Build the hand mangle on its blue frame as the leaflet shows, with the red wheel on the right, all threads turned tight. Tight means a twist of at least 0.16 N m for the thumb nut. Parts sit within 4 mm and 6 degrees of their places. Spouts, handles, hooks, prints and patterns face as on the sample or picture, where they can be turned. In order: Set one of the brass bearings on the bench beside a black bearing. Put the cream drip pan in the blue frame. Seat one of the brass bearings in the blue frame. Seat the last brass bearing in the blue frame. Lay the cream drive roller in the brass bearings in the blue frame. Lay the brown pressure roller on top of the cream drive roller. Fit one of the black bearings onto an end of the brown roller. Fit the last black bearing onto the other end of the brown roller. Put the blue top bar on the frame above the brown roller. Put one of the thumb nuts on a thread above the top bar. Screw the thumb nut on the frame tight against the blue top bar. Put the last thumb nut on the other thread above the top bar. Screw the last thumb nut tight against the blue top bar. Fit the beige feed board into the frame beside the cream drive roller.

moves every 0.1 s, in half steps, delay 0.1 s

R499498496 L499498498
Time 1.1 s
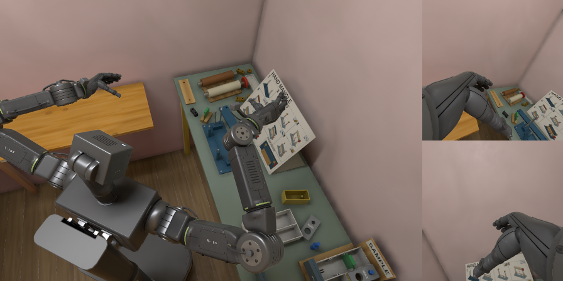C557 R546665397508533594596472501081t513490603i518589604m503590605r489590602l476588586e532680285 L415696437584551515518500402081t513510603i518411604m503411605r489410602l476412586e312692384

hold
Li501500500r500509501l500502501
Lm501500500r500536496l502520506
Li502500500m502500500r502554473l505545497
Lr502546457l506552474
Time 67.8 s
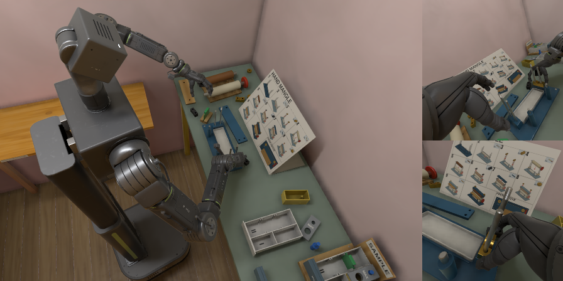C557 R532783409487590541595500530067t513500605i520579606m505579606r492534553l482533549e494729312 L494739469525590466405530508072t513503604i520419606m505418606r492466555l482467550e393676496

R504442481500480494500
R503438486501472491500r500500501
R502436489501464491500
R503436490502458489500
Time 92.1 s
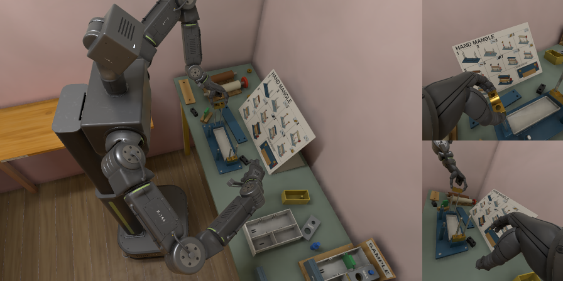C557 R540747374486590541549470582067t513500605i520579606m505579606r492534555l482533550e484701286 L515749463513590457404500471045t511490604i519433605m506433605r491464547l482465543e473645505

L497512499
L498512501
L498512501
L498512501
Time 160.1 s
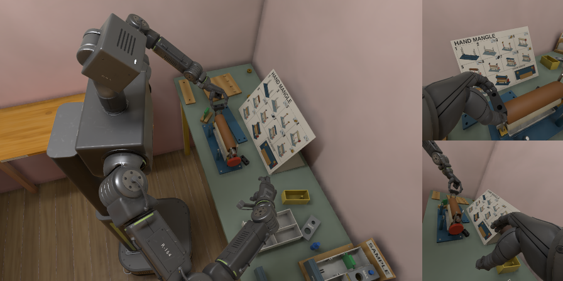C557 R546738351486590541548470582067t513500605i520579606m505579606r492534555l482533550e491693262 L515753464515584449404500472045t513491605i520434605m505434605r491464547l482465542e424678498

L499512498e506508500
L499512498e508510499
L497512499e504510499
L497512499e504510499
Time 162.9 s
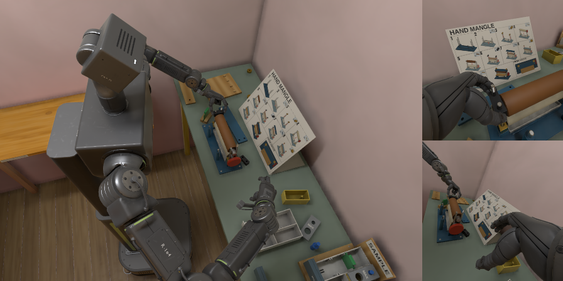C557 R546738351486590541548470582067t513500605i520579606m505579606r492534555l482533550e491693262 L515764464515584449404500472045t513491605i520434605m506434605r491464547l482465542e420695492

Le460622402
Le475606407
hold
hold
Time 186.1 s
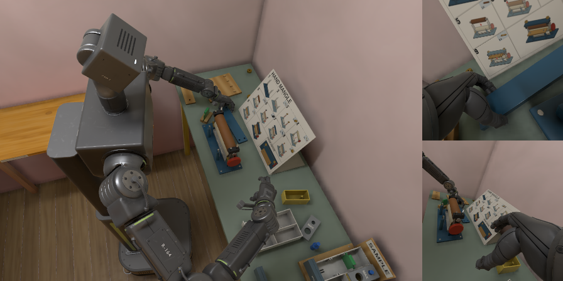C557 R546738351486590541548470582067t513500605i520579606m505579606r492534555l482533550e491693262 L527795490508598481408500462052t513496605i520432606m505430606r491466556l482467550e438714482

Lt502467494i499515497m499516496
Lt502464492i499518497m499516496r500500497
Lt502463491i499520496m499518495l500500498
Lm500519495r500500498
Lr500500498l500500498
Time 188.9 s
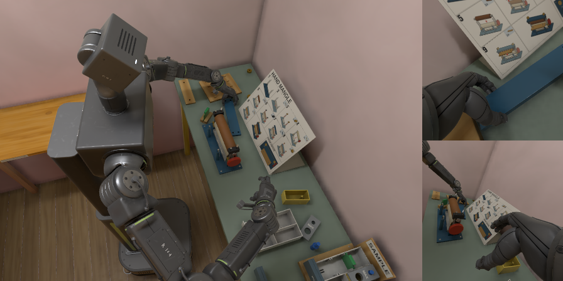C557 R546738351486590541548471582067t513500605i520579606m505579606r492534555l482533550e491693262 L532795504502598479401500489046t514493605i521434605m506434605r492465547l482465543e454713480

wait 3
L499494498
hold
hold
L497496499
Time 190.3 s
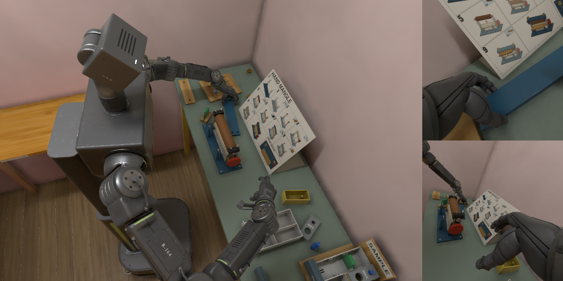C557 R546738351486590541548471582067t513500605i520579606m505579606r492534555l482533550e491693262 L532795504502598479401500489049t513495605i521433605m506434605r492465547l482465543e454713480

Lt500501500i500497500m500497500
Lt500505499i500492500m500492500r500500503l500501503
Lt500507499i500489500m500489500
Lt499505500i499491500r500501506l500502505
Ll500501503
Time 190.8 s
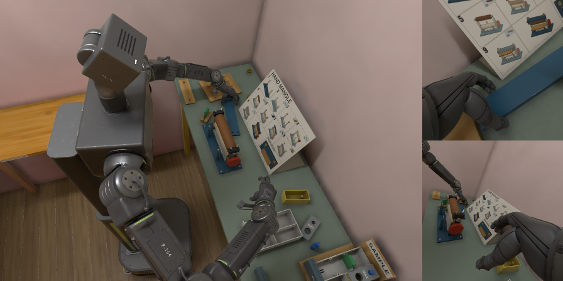C557 R546738351486590541548470582067t513500605i520579606m505579606r492534555l482533550e491693262 L532795504502598479401500489065t513501604i521423606m506424605r492466550l482466545e454713481

Lr500500502l500500503
Lt500499500r500500503l501500503
hold
Lr500500502
hold
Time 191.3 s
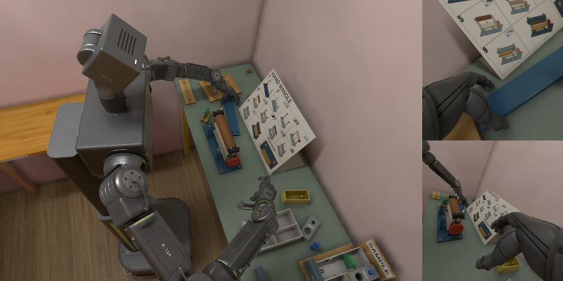C557 R546738351486590541548470582067t513500605i520579606m505579606r492534555l482533550e491693262 L532795504502598479401500489068t512501604i520420606m506421605r492466555l482467550e454713481

hold
L499490496m499500500
L498484490
L500474478
L502468465
L503468445
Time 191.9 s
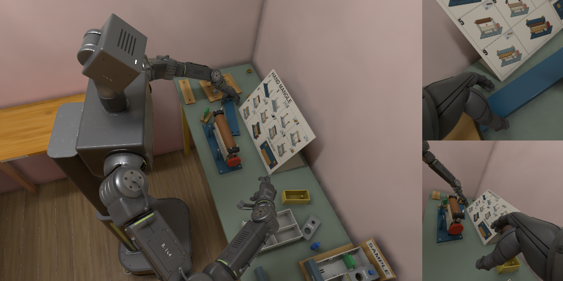C557 R546738351486590541548470582067t513500605i520579606m505579606r492534555l482533550e491693262 L532793503502598479401500489068t512501604i520420606m505421605r492466555l482467550e452712482

L503474430499498498500
L504482421
L506486421499498498500
L504492432499498498500
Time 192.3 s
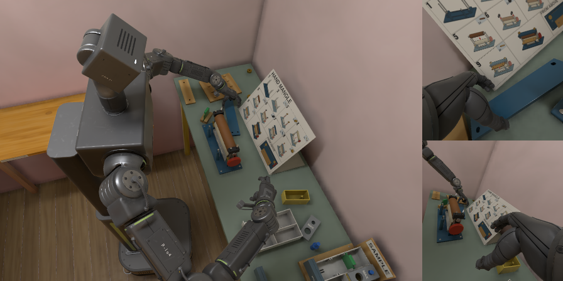C557 R546738351486590541548470582067t513500605i520579606m505579606r492534555l482533550e491693262 L533789494502598480401500488068t512501604i520420606m505421605r492466555l482467550e448708486

L503494447
L501496468497498499500
hold
hold
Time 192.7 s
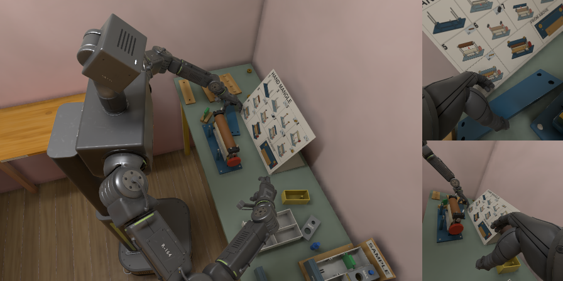C557 R546738351486590541548470582067t513500605i520579606m505579606r492534555l482533550e491693262 L534788485503598480401500487068t512501604i520420606m505421605r492466555l482467550e447706487

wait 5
L497500499
hold
hold
hold
L497506499
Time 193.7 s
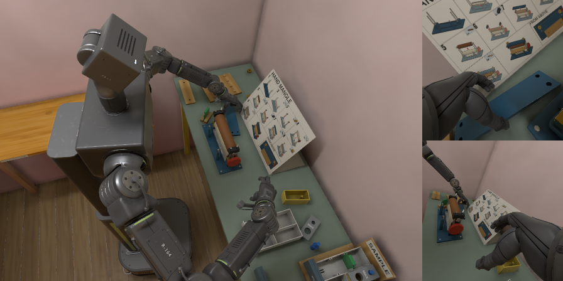C557 R546738351486590541548470582067t513500605i520579606m505579606r492534555l482533550e491693262 L534788484503598479401500487068t512501604i520420606m505421605r492466555l482467550e447707487

L497512499
L497524499e514512491
L497532499
L496532501
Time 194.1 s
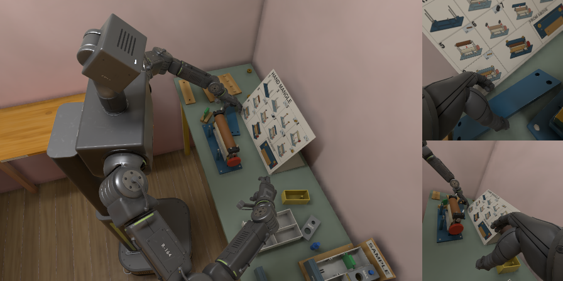C557 R546738351486590541548470582067t513500605i520579606m505579606r492534555l482533550e491693262 L534790484503598479401500487068t512501604i520420606m505421605r492466555l482467550e447708486

L498526501
L497516499
L497508499
hold
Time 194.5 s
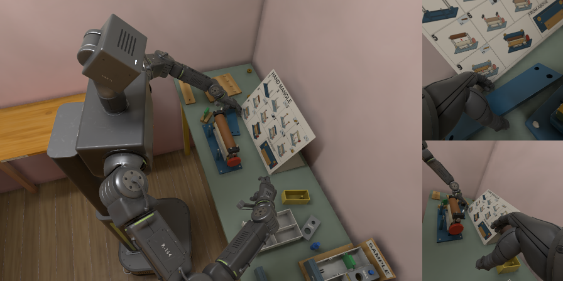C557 R546738351486590541548470582067t513500605i520579606m505579606r492534555l482533550e491693262 L534795484503598479401500487068t512501604i520420606m505421605r492466555l482467550e449710484

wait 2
Lt500497500i500502500m500503500
Lt500495500i500504500m500505500
Lt500495500i500504500
Lt500495500i500504500m500505500
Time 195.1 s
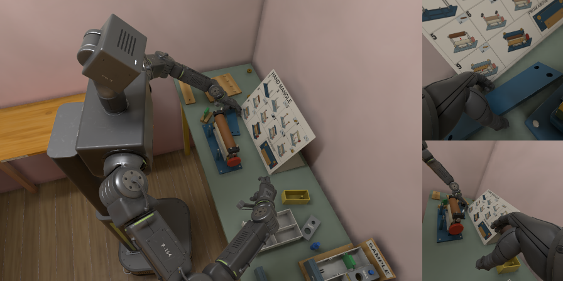C557 R546738351486590541548470582067t513500605i520579606m505579606r492534555l482533550e491693262 L534795484503598479401500487064t513499604i520422606m505423605r492466555l482467550e449710484

Lt500495500i500504500m500505500
Lt500495500i500504500m500505500
Lt500495500i500504500m500505500
Lt500495500i500504500m500505500
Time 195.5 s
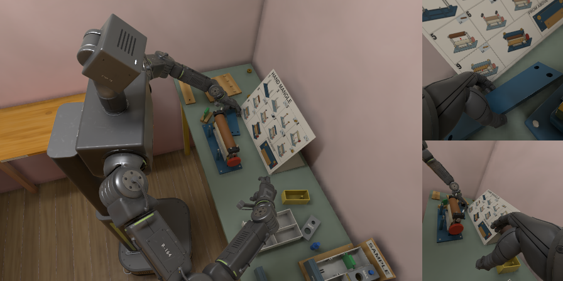C557 R546738351486590541548470582067t513500605i520579606m505579606r492534555l482533550e491693262 L534795484503598479401500487053t513493604i520427605m505429605r492466555l482467550e449710484

Lt500501500i500504500m501500500
Lt500501500i500501500
Lt501487499i500505500m500506499r500500499l500500499
Lt502472495i499512499m499513497r500500498l500500498
Lt503463490i499518497m499519495r500500497
Li499518497l500500498
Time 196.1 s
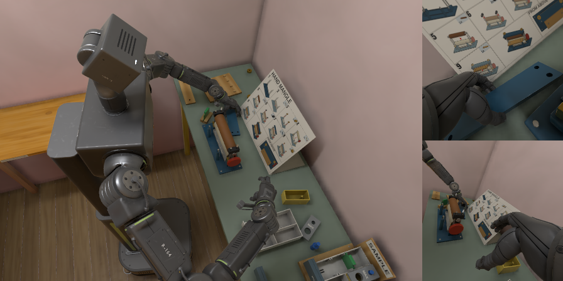C557 R546738351486590541548470582067t513500605i520579606m505579606r492534555l482533550e491693262 L534795484503598479401500487047t513490604i520430606m505430605r492466554l482467549e449710484

Lt503464489i499520496m500520495r500500498l501500498
Lr500500498
Lr500500498l501500498
Lr500500498l500500498
hold
Lr499500498l500500498
Le493516488
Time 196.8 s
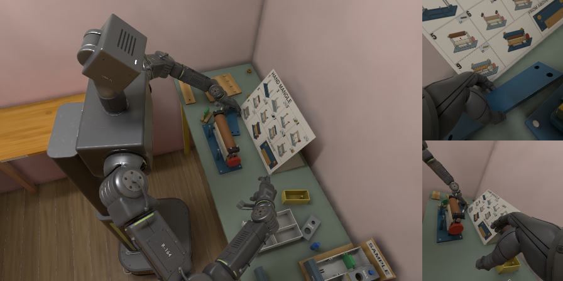C557 R546738351486590541548470582067t513500605i520579606m505579606r492534555l482533550e491693262 L534795484503598479401500487046t513489605i520431605m506431605r492467550l483467545e449710484

Le484532476
Le480546465
Lm499519495r500499499l500499499e479552457
L498498501502500499500e481556450
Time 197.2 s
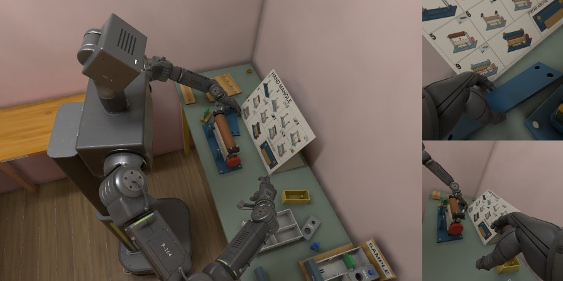C557 R546738351486590541548471582067t513500605i520579606m505579606r492534555l482533550e491693262 L534795484503598478401500487046t513490605i520431605m506431605r492467549l482467544e447714481

Le487558443
Le492558439
Le498554434
Li498519497r500499499l500499499e505552430
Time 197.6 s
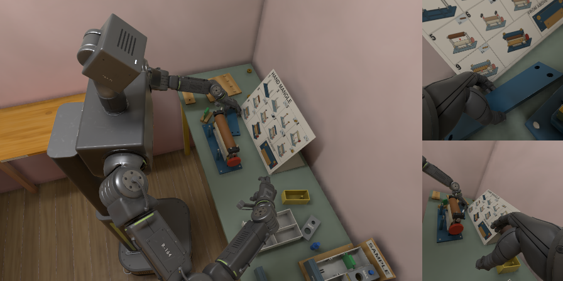C557 R546738351486590541548470582067t513500605i520579606m505579606r492534555l482533550e491693262 L534795484503598479401500487046t513490605i520431605m506431605r492466548l482466543e444723473

L494498500e510540441
hold
hold
hold
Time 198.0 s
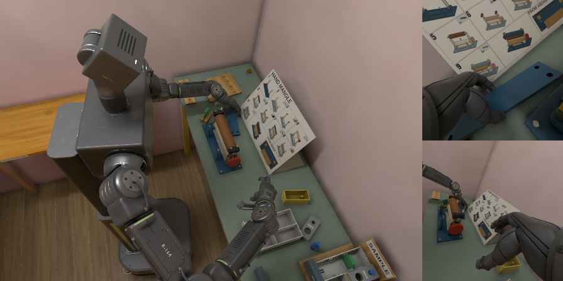C557 R547738351486590541548470582067t513500605i520579606m505579606r492534555l482533550e491693262 L534795484503598479401500487046t513489605i520431605m506431605r492465547l482465542e445730464

hold
hold
L498492501
L500486500
L500472500
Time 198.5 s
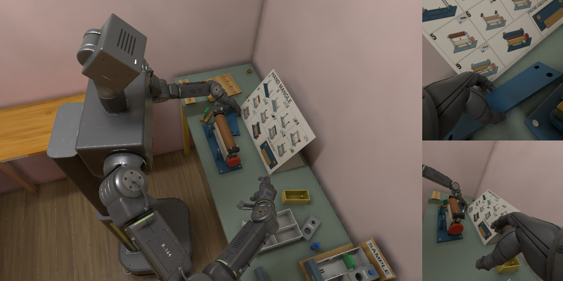C557 R546738351486590541548470582067t513500605i520579606m505579606r492534555l482533550e491693262 L534795484503598479401500487046t513489605i520431605m506431605r492465547l482465542e445730463

L500458500500498500500
L499438498500496500500
L499418496501496497500
L500400494502494495500
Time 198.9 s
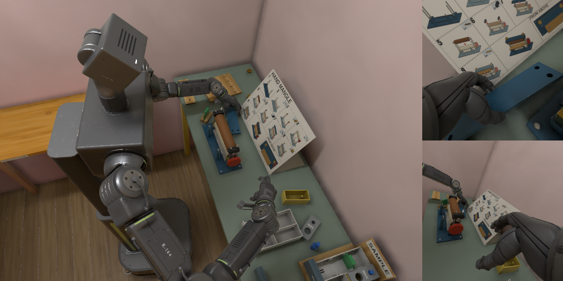C557 R547738351486590541548471582067t513500605i520579606m505579606r492534555l482533550e491693262 L534792484503598479401500487046t513489605i520431605m506431605r492465547l482465542e443730464

L500388489502492493500
L501378480501488491500
L498374471500486489500
L492374456502486489500e471506492
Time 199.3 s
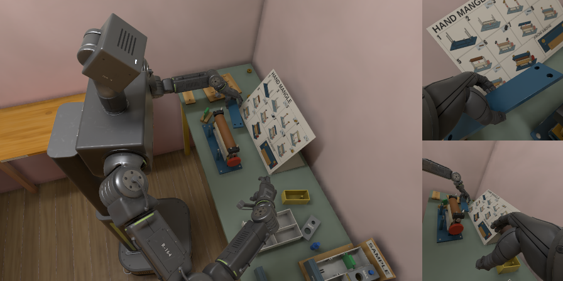C557 R546738351486590541548471582067t513500605i520579606m505579606r492534555l482533550e491693262 L535774483507598481402504482046t513489605i520431605m506431605r492465547l482465542e437728467

L487380443502488489500
L480390426500490489500
L475404411499490492500
L469422396499492496500
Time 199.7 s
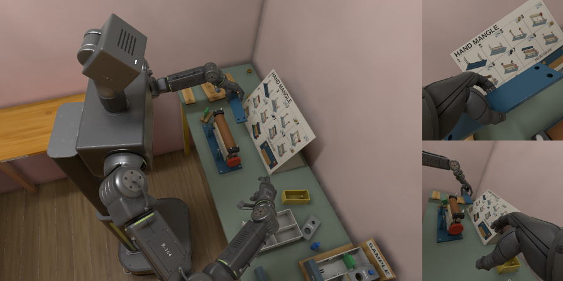C557 R546738351486590541548471582067t513500605i520579606m505579606r492534555l482533550e491693262 L533755475514597483404510475046t513489605i520431605m506431605r492465547l482465542e432730465

L465438385498494501500e485506489
L464456379496496506500e489488517
L464474379495498510500e498474539
L465492387494498513500e509470546
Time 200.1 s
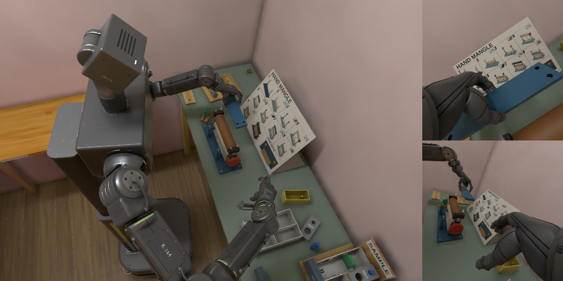C557 R546738351486590541548470582067t513500605i520579606m505579606r492534555l482533550e491693262 L529744458516597483405510471046t513490605i520431605m506431605r492465547l482465542e429731463

L470504400494498513500e516472543
L476510421494500511500e521474537
L482512443495500510500e519478533
L486512464e515480528
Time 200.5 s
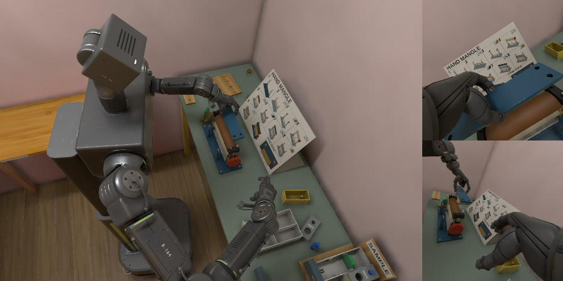C557 R546738351486590541548470582067t513500605i520579606m505579606r492534555l482533550e491693262 L524744441510598481405504469046t513489605i520431605m506431605r492465547l482465542e430727469

L491510482e510484522
Le506488515
hold
L497498499
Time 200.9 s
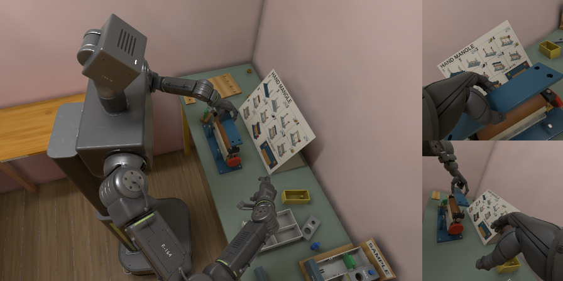C557 R546738351486590541548470582067t513500605i520579606m505579606r492534555l482533550e491693262 L523746437507598480405501469046t513489605i520431605m506431605r492465547l482465542e432724473

hold
hold
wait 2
L497498499
L496502500e502492510
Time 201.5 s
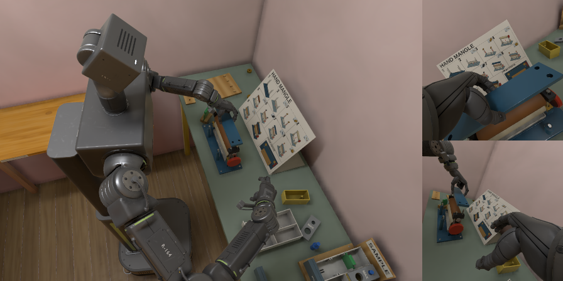C557 R547738351486590541548470582067t513500605i520579606m505579606r492534555l482533550e491693262 L523746437507598480405500469046t513489605i520431605m506431605r492465547l482465542e432723473

L496506501e502486516
L496508501498500501500e502482521
L497510503e500484517
L496512501e498490511
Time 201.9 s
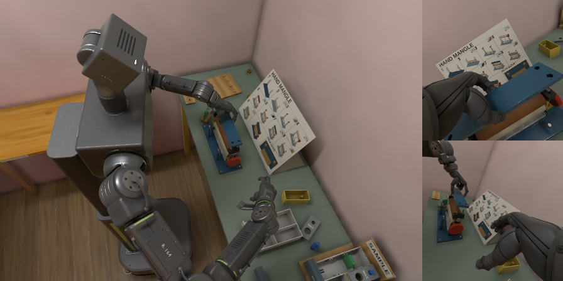C557 R546738351486590541548470582067t513500605i520579606m505579606r492534555l482533550e491693262 L522748437507598480405500469046t513489605i520431605m506431605r492465547l482465542e432722475

L496512501498502501500e496496506
L496510501e494500502
L496510501e496502500
L496512500e495502498
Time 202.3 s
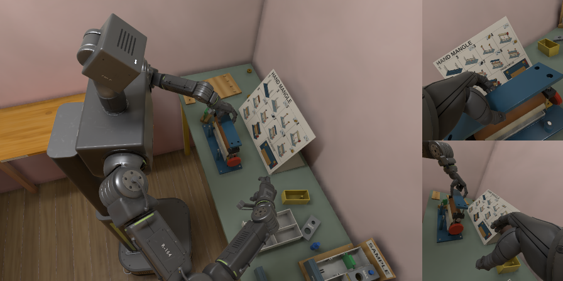C557 R546738351486590541548470582067t513500605i520579606m505579606r492534555l482533550e491693262 L522750437506598479405499470046t513489605i520431605m506431605r492465547l482465542e432721476

L496512500e497504497
L497512499e497504497
L498510501
L498510501
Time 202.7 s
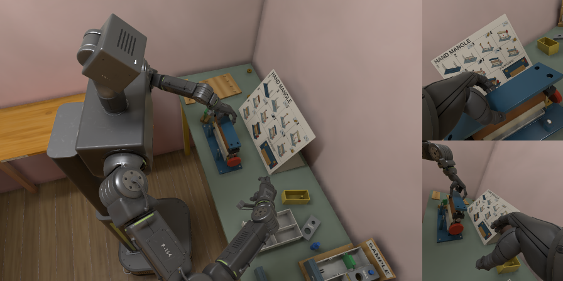C557 R546738351486590541548470582067t513500605i520579606m505579606r492534555l482533550e491693262 L522752437506597478405499470046t513489605i520431605m506431605r492465547l482465542e431721476

L498512501
L497512499
L497512499
L497512499
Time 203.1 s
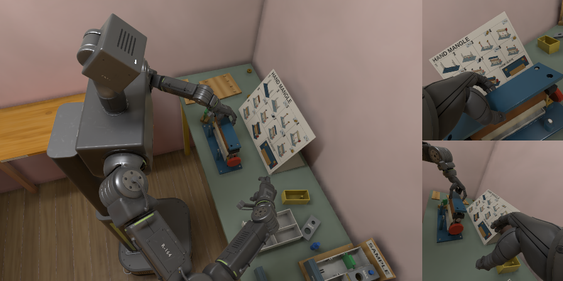C557 R546738351486590541548470582067t513500605i520579606m505579606r492534555l482533550e491693262 L522755437506598479405499470046t513489605i520431605m506431605r492465547l482465542e430722475

L497512499
L496512500
L496512500
L496514501
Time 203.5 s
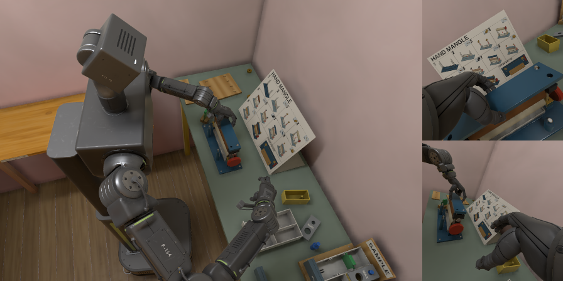C557 R546738351486590541548470582067t513500605i520579606m505579606r492534555l482533550e491693262 L522757437506597479405499470046t513489605i520431605m506431605r492465547l482465542e430722474

L498496501500500500500
hold
hold
hold
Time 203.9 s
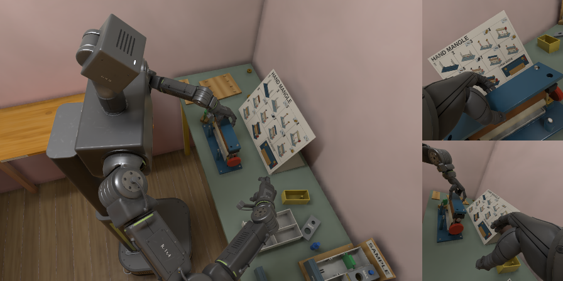C557 R546738351486590541548470582067t513500605i520579606m505579606r492534555l482533550e491693262 L522757437507597479405500470046t513490605i520431605m506431605r492465547l482465542e429722474

hold
hold
hold
L496494500
L497492499
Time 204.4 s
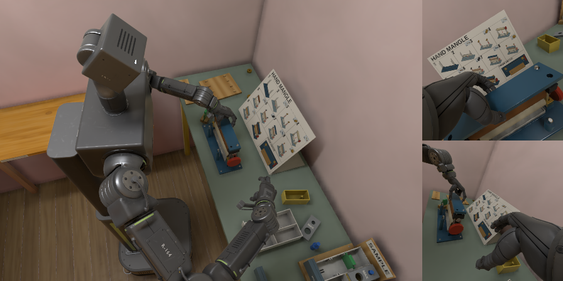C557 R546738351486590541548470582067t513500605i520579606m505579606r492534555l482533550e491693262 L522757437506597479405500470046t513490605i520431605m506431605r492465547l482465542e429722474

L498490501
L498490501
hold
hold
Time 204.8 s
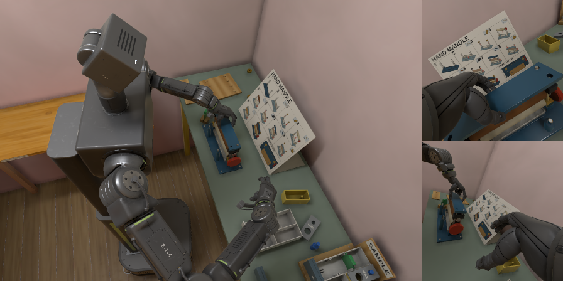C557 R547738351486590541548470582067t513500605i520579606m505579606r492534555l482533550e491693262 L522756438506597479405500470046t513490605i520431605m506431605r492465547l482465542e430722475

hold
hold
hold
hold
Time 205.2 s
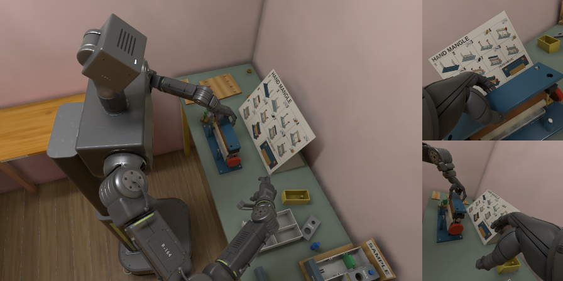C557 R546738351486590541548470582067t513500605i520579606m505579606r492534555l482533550e491693262 L522756438506597479405500470046t513490605i520431605m506431605r492465547l482465542e430722475

hold
hold
L496500500
L496504500
L496508501
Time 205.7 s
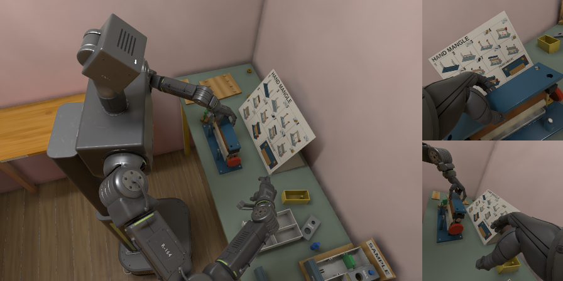C557 R546738351486590541548470582067t513500605i520579606m505579606r492534555l482533550e491693262 L522756438506597479405500470046t513490605i520431605m506431605r492465547l482465542e430722475

L498508501
L498510501
L497514499
L498496501
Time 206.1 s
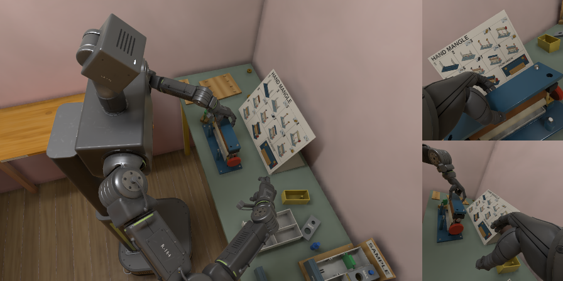C557 R546738351486590541548470582067t513500605i520579606m505579606r492534555l482533550e491693262 L522758438507597479405500470046t513489605i520431605m506431605r492465547l482465542e429722474

hold
hold
L497492499
hold
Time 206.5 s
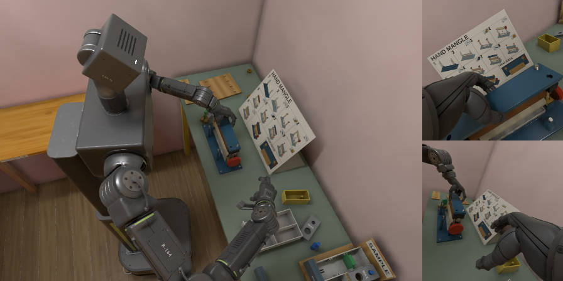C557 R547738351486590541548470582067t513500605i520579606m505579606r492534555l482533550e491693262 L522757438506597479405500470046t513490605i520431605m506431605r492465547l482465542e429722474

hold
L497494499498500501500
hold
L497492499
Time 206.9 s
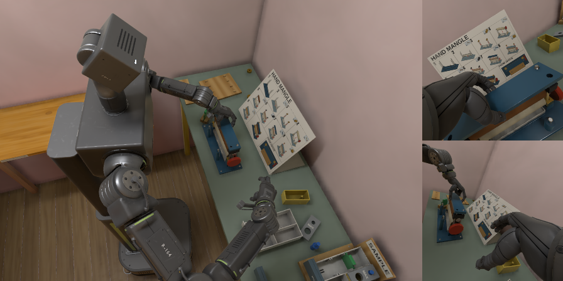C557 R547738351486590541548470582067t513500605i520579606m505579606r492534555l482533550e491693262 L522757438506597478405499470046t513490605i520431605m506431605r492465547l482465542e429722474

L497490499
L498490501497500499500
hold
L497494499
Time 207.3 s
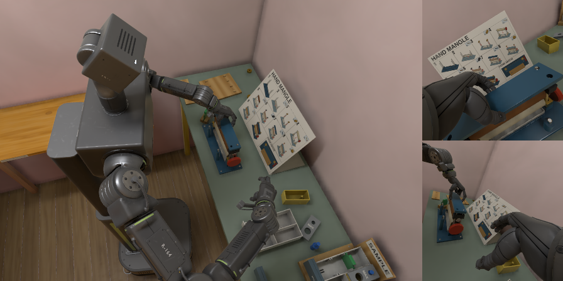C557 R546738351486590541548470582067t513500605i520579606m505579606r492534555l482533550e491693262 L522756437506597478405499470046t513490605i520431605m506431605r492465547l482465542e429722475

hold
hold
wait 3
L498498501502500499500
L498500501
